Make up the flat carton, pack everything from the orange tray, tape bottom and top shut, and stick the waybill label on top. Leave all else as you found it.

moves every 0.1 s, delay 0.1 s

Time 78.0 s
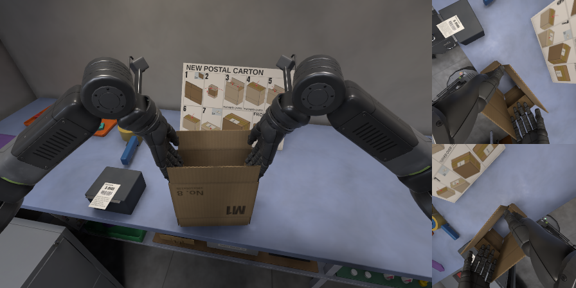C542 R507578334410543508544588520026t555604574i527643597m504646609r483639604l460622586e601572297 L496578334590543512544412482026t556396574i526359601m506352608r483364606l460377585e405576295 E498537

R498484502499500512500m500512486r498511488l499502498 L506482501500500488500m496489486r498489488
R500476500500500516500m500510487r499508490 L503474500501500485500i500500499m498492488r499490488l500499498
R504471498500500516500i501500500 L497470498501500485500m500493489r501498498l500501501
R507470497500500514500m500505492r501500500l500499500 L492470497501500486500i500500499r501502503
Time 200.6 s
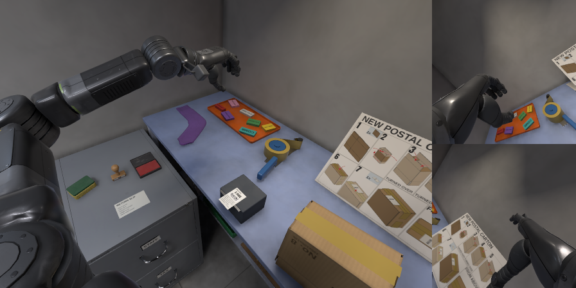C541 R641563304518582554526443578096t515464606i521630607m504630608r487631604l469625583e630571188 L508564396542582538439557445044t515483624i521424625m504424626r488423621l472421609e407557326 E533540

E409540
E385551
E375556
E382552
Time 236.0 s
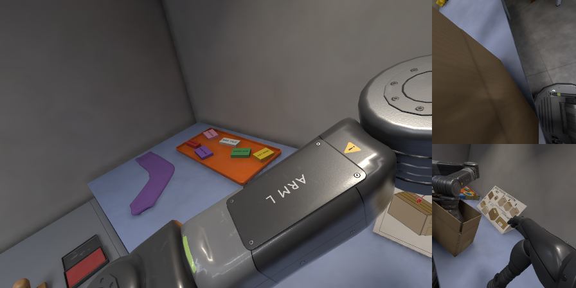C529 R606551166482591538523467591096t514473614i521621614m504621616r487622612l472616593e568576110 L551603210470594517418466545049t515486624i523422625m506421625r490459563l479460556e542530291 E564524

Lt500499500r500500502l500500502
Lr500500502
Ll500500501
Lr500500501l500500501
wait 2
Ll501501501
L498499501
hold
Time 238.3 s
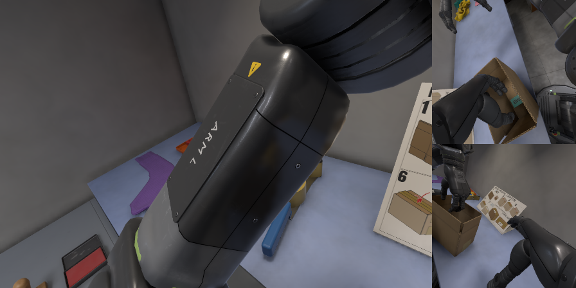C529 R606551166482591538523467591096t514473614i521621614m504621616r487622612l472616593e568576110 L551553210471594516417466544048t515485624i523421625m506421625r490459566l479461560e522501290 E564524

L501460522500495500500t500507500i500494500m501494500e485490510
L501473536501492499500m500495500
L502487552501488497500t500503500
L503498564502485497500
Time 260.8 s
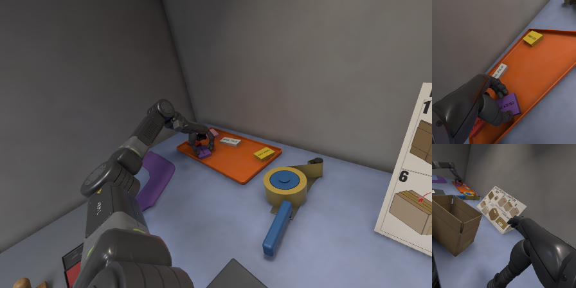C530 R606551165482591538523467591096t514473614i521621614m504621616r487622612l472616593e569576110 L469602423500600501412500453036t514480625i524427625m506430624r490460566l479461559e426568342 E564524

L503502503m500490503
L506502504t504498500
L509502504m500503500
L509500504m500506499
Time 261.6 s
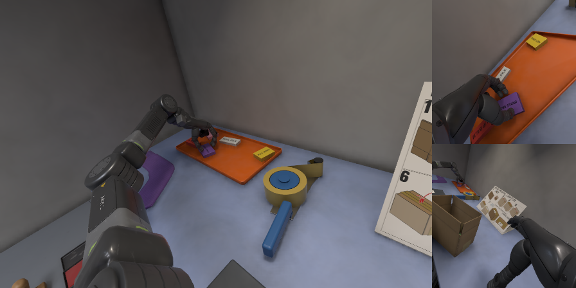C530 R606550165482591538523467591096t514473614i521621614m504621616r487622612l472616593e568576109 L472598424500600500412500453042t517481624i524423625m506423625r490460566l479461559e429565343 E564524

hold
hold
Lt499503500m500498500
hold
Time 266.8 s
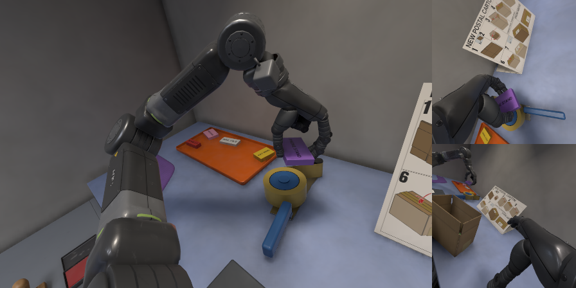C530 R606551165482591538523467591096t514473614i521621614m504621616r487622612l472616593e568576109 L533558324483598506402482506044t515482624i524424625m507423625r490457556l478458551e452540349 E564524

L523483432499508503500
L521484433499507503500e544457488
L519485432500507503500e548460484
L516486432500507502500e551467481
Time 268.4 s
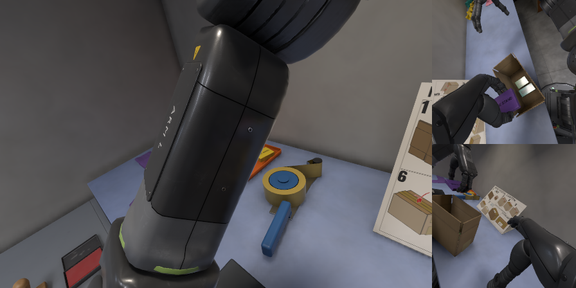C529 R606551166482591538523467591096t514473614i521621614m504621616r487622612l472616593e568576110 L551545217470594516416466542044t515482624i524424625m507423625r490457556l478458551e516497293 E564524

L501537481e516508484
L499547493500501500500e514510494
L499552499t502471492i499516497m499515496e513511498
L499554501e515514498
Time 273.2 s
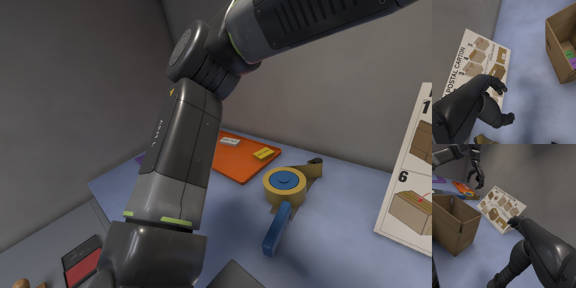C530 R606551165482591538523467591096t514473614i521621614m504621616r487622612l472616593e568576109 L552549285476597506403476504051t515486624i524420626m506420625r490459566l479461560e488518340 E564524

L490510571501488497500
L488511571501488497500
L486513570502488497500
L484514570502488496500
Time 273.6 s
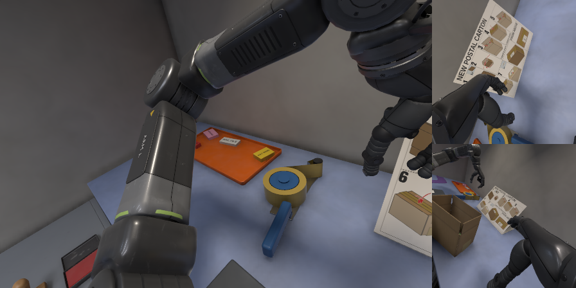C530 R606551165482591538523467591096t514473614i521621614m504621616r487622612l472616593e568576109 L549555313480598503403480487051t515486624i524420626m506420625r490459566l479461560e472530348 E564524

L482514570501488496500e459527508
L480514569501488497500
L479514568502488497500
L477516568502488497500
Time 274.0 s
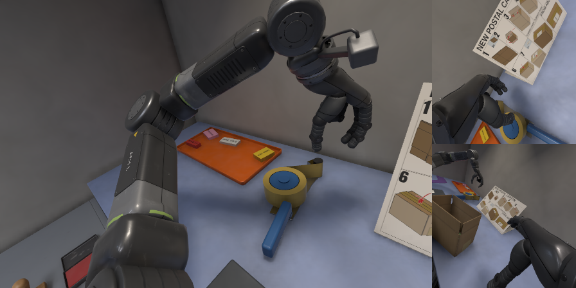C530 R606551165482591538523467591096t514473614i521621614m504621616r487622612l472616593e568576109 L543560338483599501405484473051t515486624i524420626m506420625r490459566l479461560e457541351 E564524

L475515567501488497500
L473514565501488497500
L472514564501488496500
L471514564502488496500
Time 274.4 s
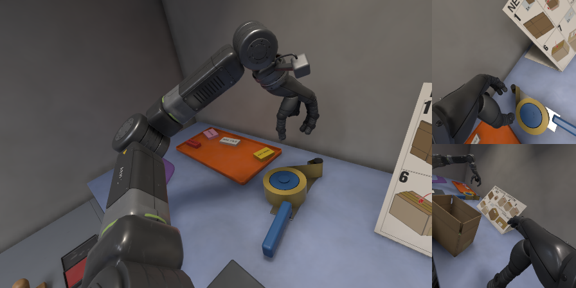C530 R606551165482591538523467591096t514473614i521621614m504621616r487622612l472616593e568576109 L533566365488599499410489457051t515486624i524420626m506420625r490459566l479461560e446551350 E564524

L469514563502488497500
L467514563501488497500
L465514561501488497500
L463514562502488497500
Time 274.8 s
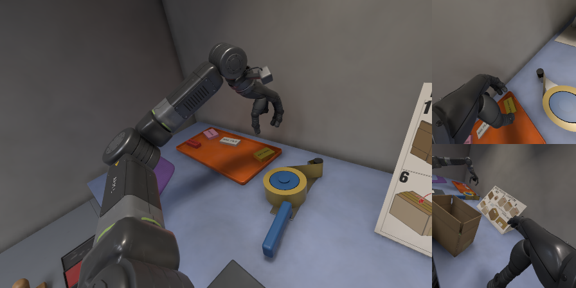C530 R606551165482591538523467591096t514473614i521621614m504621616r487622612l472616593e568576109 L521573391492600498418493443051t515486624i524420626m506420625r490459566l479461560e440556348 E564524

L464513560502489497500
L464514561501488496500
L464514560501488496500
L466514557502489497500
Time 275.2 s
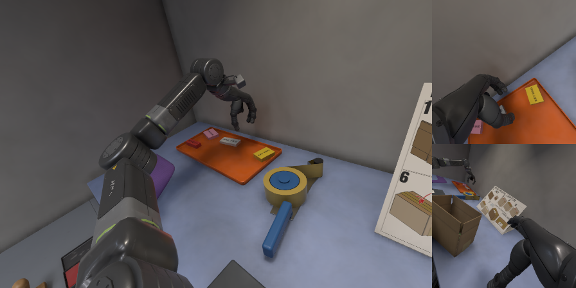C530 R606551165482591538523467591096t514473614i521621614m504621616r487622612l472616593e568576109 L507579416497600498429497430051t515486624i524420626m506420625r490459566l479461560e440556348 E564524

L474516544502492498500
L483517530502494499500e508496503
L492511514e503498502
L498503504e500499501
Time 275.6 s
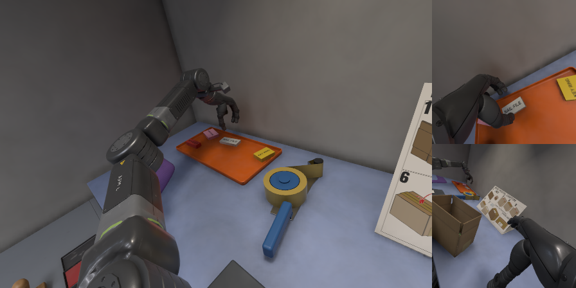C530 R607551165482591538523467591096t514473614i521621614m504621616r487622612l472616593e569577109 L497587433500600499437499423051t515486624i524420626m506420625r490459566l479461560e444556350 E564524

Le499500501
hold
hold
hold
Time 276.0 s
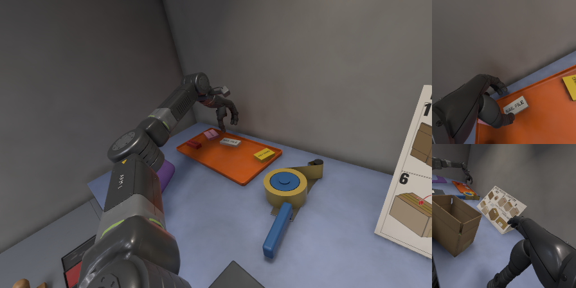C530 R607551165482591538523467591096t514473614i521621614m504621616r487622612l472616593e569577109 L498587433500600500437500423051t515486624i524420626m506420625r490459566l479461560e444556350 E564524

L501514500500500499500t500499500
L501529501i500501500m500501500
L500536501
L500531500
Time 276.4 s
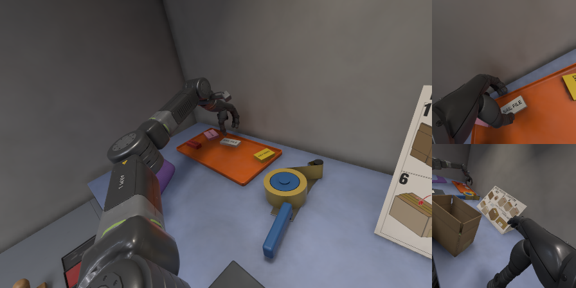C530 R607551165482591538523467591096t514473614i521621614m504621616r487622612l472616593e569577109 L498595434500600500437500423050t515486624i524420626m506420625r490459566l479461560e443557349 E564524

L500525499
L500519499
L500510499
hold
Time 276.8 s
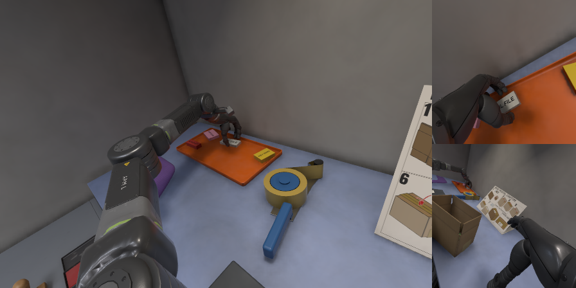C530 R607551165482591538523467591096t514473614i521621614m504621616r487622612l472616593e569577109 L498606434500600500437500423050t515485624i524421626m506421625r490459566l479461560e442559349 E564524

L499499499500499500500
Lt500497500i500503500m500502500
Lt500492500i500509500m500508500
Lt500488500i500512500m500511500
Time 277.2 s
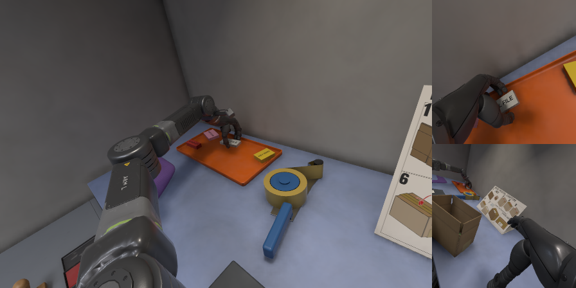C530 R607551165482591538523467591096t514473614i521621614m504621616r487622612l472616593e569577109 L498606434500600500437500422043t515482624i524424626m506424625r490459566l479461560e442559349 E564524

Lt500496500i500504500m500505500
Lt500493498i500504499m500503499r500500499l500500499
L500499499t502481494i499509497m499507497r500500497l500500497
Lt503470490i498515496m499513495l501500497
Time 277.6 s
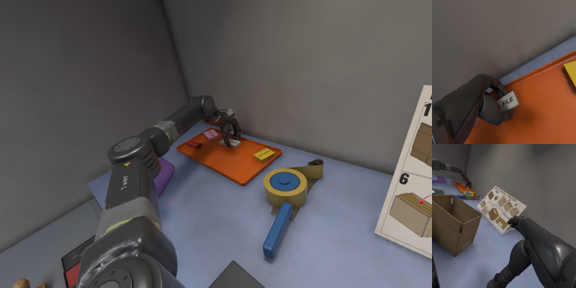C530 R607551165482591538523467591096t514473614i521621614m504621616r487622612l472616593e569577109 L498606434500600500437500422031t515476624i524430625m506429625r490459565l479461558e442559349 E564524

Lt503470490i498515496m499513495r500500497
Lt503470490i498517495m500515495r500500497l501499498
Ll500500498
Lr500500497l500500498
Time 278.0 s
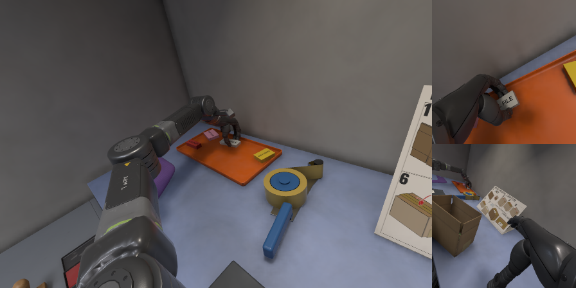C530 R607551165482591538523467591096t514473614i521621614m504621616r487622612l472616593e569577109 L498606434500600500437500422030t515475624i523430625m506430624r490459561l479460556e442559349 E564524

Ll500500498
Lr500499497l500499498
hold
L500487499
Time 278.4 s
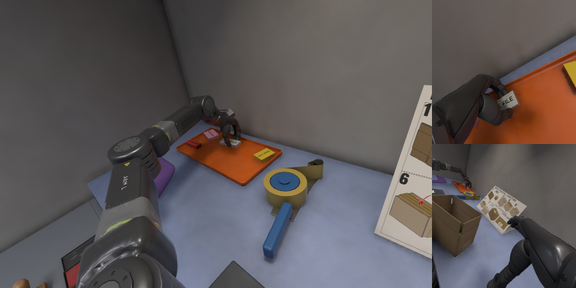C530 R607551165482591538523467591096t514473614i521621614m504621616r487622612l472616593e569577109 L498606434500600500437500422030t515476624i524431625m507430624r491459558l479460553e442559349 E564524

L500468499r499499498l500499498
L504456493500502500500
L510456482500503501500
L518463469500506501500
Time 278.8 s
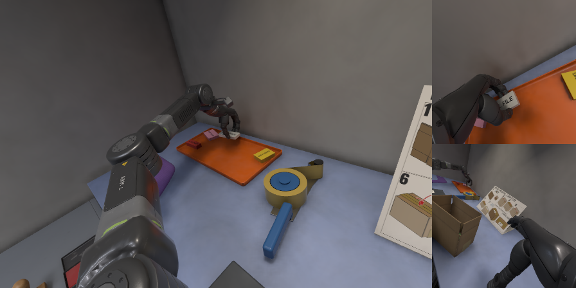C530 R607551165482591538523467591096t514473614i521621614m504621616r487622612l472616593e569577109 L500592431500600500436500423030t515476624i524431625m507430625r490458556l478459551e442557349 E564524

L525471459500508502500
L530477451499509503500
L534480445499510503500
L537481441499511503500
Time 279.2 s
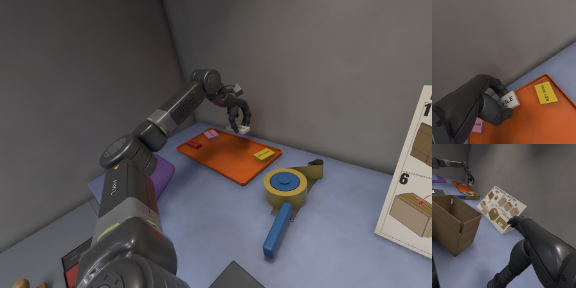C530 R607551165482591537523467591096t514473614i521621614m504621616r487622612l472616593e569577109 L511582412497600500427498432030t515476624i524431625m507430625r490458556l478459551e439557348 E564524

L537482441499511503500
L537483440498511503500
L537483438498512503500
L535483438498512503500e516489505
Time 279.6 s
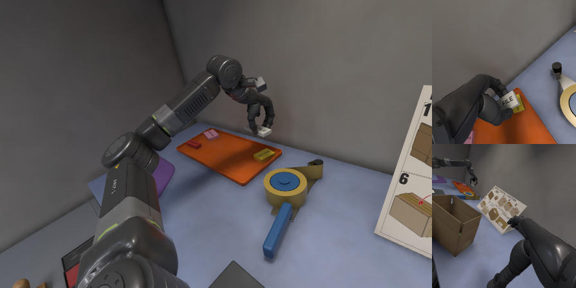C530 R607551166482591538523467591096t514473614i521621614m504621616r487622612l472616593e569577109 L528575385492600500417493445030t515476624i524431625m507430625r490458556l478459551e442556349 E564524

Re499499500 L533483438499512503500e518486505
L531483437499511503500e522485504
L530484436499511503500e526486504
L529482436498511503500e529482504
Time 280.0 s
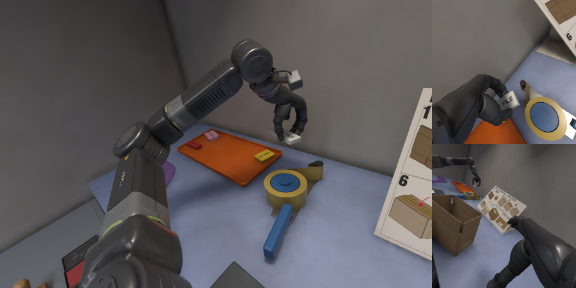C530 R607552166482591538523467591096t514473614i521621614m504621616r487622612l472616593e569577109 L539569363488599501410490457030t515476624i524431625m507430625r490458556l478459551e451551351 E564524

L527482437498512503500
L525482435499512503500
L523483434499512503500
L521483434499511503500e538475496
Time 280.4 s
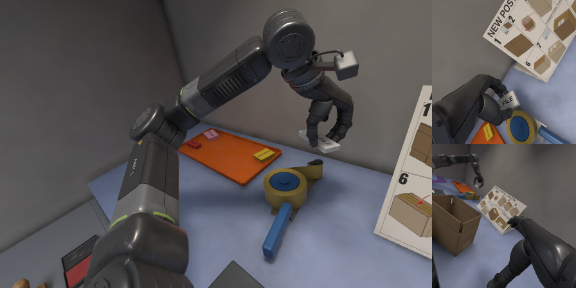C530 R607551165482591538523467591096t514473614i521621614m504621616r487622612l472616593e568576109 L549562337484599502405485473030t515476624i524431625m507430625r490458556l478459551e464542352 E564524

L520483434499511503500
L518483433499511503500
L516483432499512503500
L514484432498512503500e543473482
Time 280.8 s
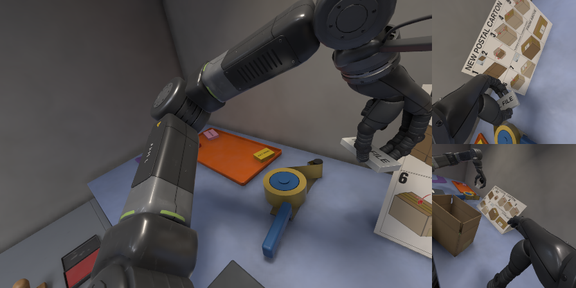C530 R606551165482591538523467591096t514473614i521621614m504621616r487622612l472616593e568576109 L557555306479598505403480490030t515476624i524431625m507430625r490458556l478459551e481531348 E564524

L513485432498512503500e543473478
L511487432499511502500e542475475
L510488431499511502500e543476470
L508489431499511503500e542477466
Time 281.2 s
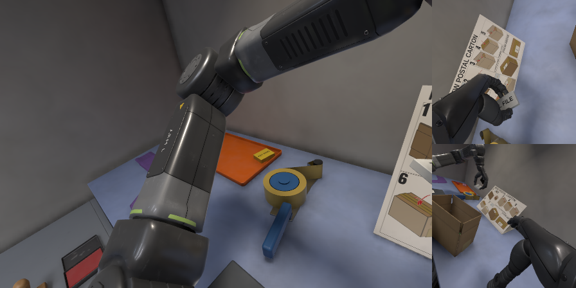C530 R607552165482591538523467591096t514473614i521621614m504621616r487622612l472616593e568576109 L561550282477597507403477504030t515476624i524431625m507430625r490458556l478459551e499521338 E564524

L506489431499511503500e540479463
L504489431499512503500e539481459
L502491430498512503500e536483456
L501492429498511503500e533484452
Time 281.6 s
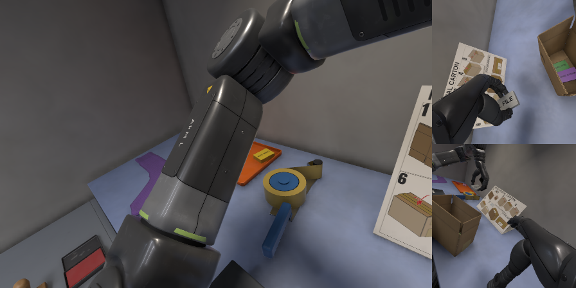C529 R606552166482591538523467591096t514473614i521621614m504621616r487622612l472616593e568576110 L563547254473596510406472520030t515476624i524431625m507430625r490458556l478459551e514513321 E564524

L501492430499511502500
L500492430499511502500
L499493430499511503500e524491443
L499497435499510503500e512485443
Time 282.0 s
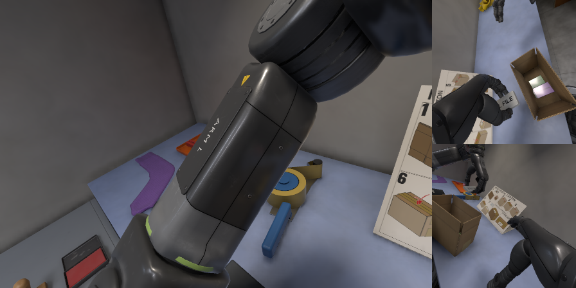C529 R606552166482591538523467591096t514473614i521621614m504621616r487622612l472616593e568576110 L563544225471595514412468534030t515476624i524431625m507430624r490458556l478459551e526508299 E564524

L499504442499509502500e501481448
L499514456499507501500e496484459
L499527470499505500500t502470489i498515496r500499500e500494474
L500538485499503500500e507506489
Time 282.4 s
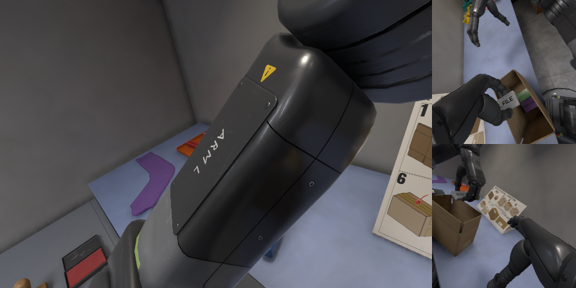C529 R606552166482591538523467591096t514473614i521621614m504621616r487622612l472616593e568576110 L563550206470594517417466544030t515475624i523431625m507430625r490458556l478459551e526502283 E564524

L501547495e511512499
L500552500e516518504
L499554501
L498553501
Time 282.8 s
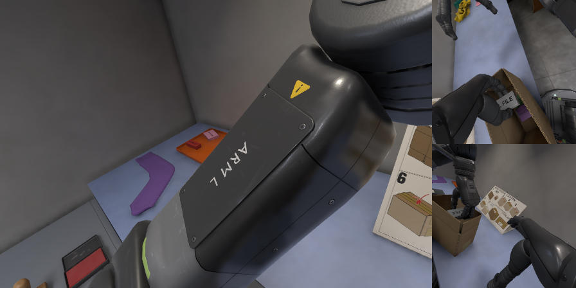C529 R606552166482591538523467591096t514473614i521621614m504621616r487622612l472616593e568576110 L563574204470594517417466545030t515475624i523430625m507430625r490457556l478459551e532509283 E564524

L499551501e521530502
L500547501e524538505
L499542501e524543506
L499530501e517533503
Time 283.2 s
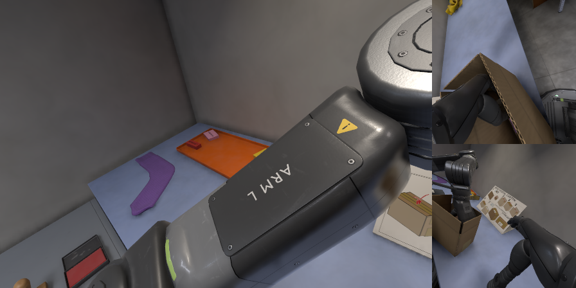C529 R606552166482591538523467591096t514473614i521621614m504621616r487622612l472616593e568576110 L563590205470594516417466545030t515475624i523430625m507430625r490457556l478459551e540522285 E564524

L498515500e509519501
hold
hold
hold
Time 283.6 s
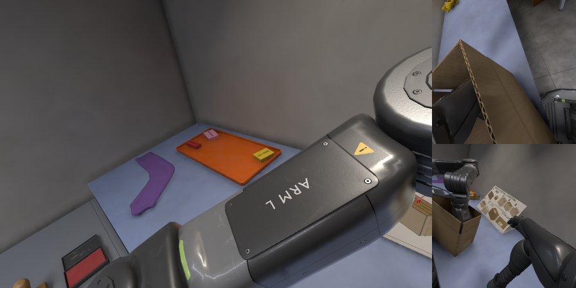C529 R606551166482591538523467591096t514473614i521621614m504621616r487622612l472616593e568576110 L563594204470594516417466545030t515475624i523430625m507430625r490457556l478459551e542526285 E564524

hold
hold
L498499501
L498499502
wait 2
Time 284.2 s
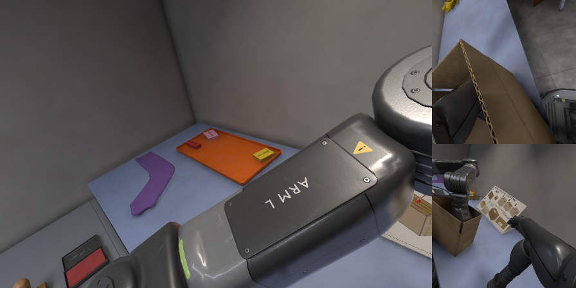C529 R606551166482591538523467591096t514473614i521621614m504621616r487622612l472616593e568576110 L563594205470594516417466545030t515475624i523430625m507430625r490457556l478459551e542526286 E564524

hold
L498508500e506512499
L498516500e508520501
L498514500e507518500
hold
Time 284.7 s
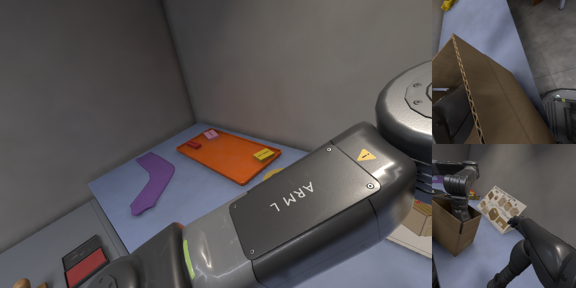C529 R606552166482591538523467591096t514473614i521621614m504621616r487622612l472616593e568576110 L563598205470594516417466545030t515475624i523430625m507430625r490457556l478459551e544532286 E564524

L499499500
hold
hold
Lt501484496i500508498m499508497
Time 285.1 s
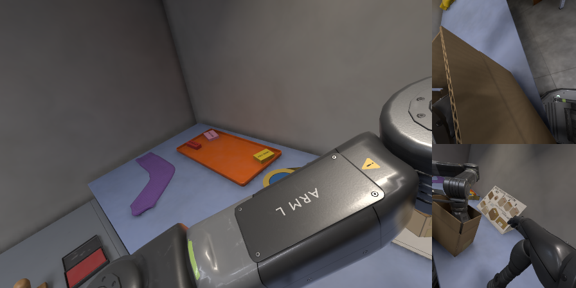C529 R606552166482591538523467591096t514473614i521621614m504621616r487622612l472616593e568577110 L563599205470594516417466545030t515475624i523430625m507430625r490457556l478459551e544533286 E564524

Lt501500500i500501500m500501500
Lt500501500i500499500m500499500
Lt500501500i499498500m500498500
Lt500501500i500498500m500498500
Lt500502500i500497500m500498500
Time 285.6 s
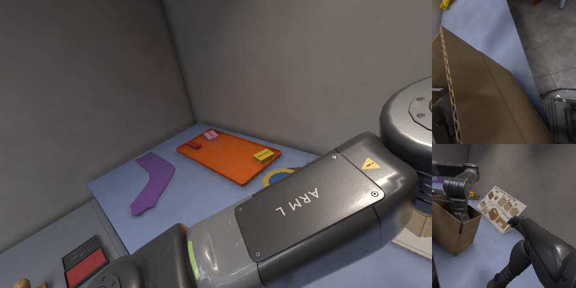C529 R606552166482591538523467591096t514473614i521621614m504621616r487622612l472616593e568577110 L563599205470594516417466545035t515478624i523428625m506427625r490457556l478459551e544533286 E564524

Lt500506500i500495500m500495500r500500503l500500502
Lt500505500i500496500m500497500r500501504l500501503
Lt500503500m500498500r500502507l501502506
Ll500501504
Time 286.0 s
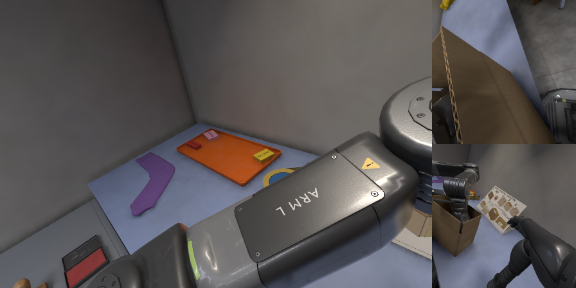C529 R606552166482591538523467591096t514473614i521621614m504621616r487622612l472616593e568577110 L563599205470594516417466545044t515483624i523423625m506424625r490458559l478459553e544533286 E564524

L499491501r500499503l500500503
L499476501r500500502l500500502
L499460501
L498449500e488471496
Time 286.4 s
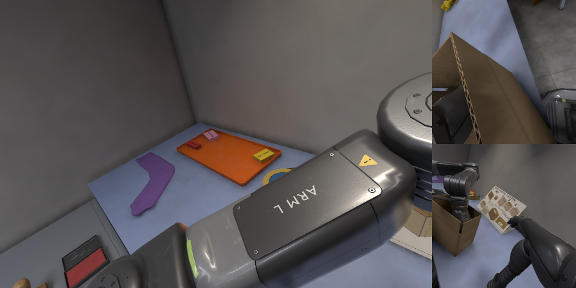C529 R606552166482591538523467591096t514473614i521621614m504621616r487622612l472616593e568577110 L563591205471594516417466545045t515483624i523423625m506423625r490459565l478460558e543529287 E564524

L497444500r500501501l501500501e479456494
L498440500e475453492
L498439500r500500501e473457491
L498439501e473462489
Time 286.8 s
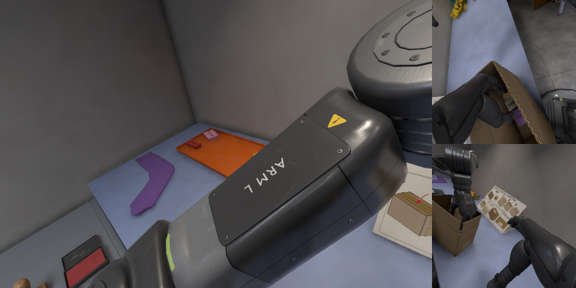C529 R606552166482591538523467591096t514473614i521621614m504621616r487622612l472616593e568576110 L563568205471594516417466545045t515483624i523423625m506423625r490460566l479461559e534512285 E564524

L497443504500499500500e475468491
L496449510e480477498
L496463512500499500500
L497481508500499500500
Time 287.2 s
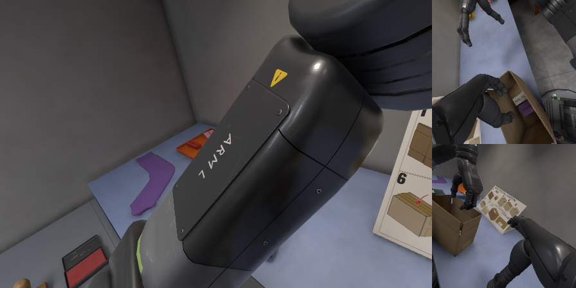C529 R606552166482591538523467591096t514473614i521621614m504621616r487622612l472616593e568577110 L563549207471594516417467544045t515483624i523423625m506423625r490460566l479460559e525502284 E564524

hold
hold
hold
hold
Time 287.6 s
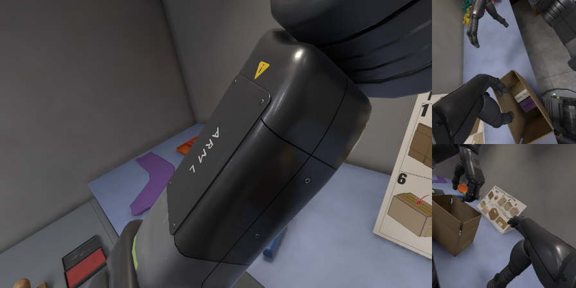C529 R606552166482591538523467591096t514473614i521621614m504621616r487622612l472616593e568577110 L562547208470594516416466543045t515483624i523423625m506423625r490460566l479460559e525501284 E564524

hold
hold
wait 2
L494494521501497499500t500499500
L489490542501495498500
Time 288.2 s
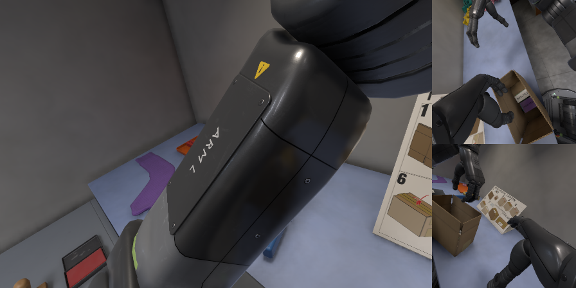C529 R606552166482591538523467591096t514473614i521621614m504621616r487622612l472616593e568577110 L562546211470594516416466542045t515483624i523423625m506423625r490460566l479460559e524501287 E564524

L484492559501493498500e475495547
L483499566502492498500e471498551
L483504569503491498500e468502552
L483505569503491497500e466507552
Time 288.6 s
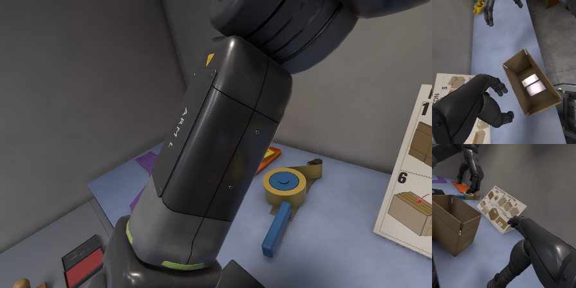C529 R606551166482591538523467591096t514473614i521621614m504621616r487622612l472616593e568576110 L556545236472595515410469532044t515483624i523423625m506423625r490460566l479460559e512500308 E564524

L482506570503491498500e463511550
L482506570503490498500
L481506570503490498500
L480507569503491498500e456522541
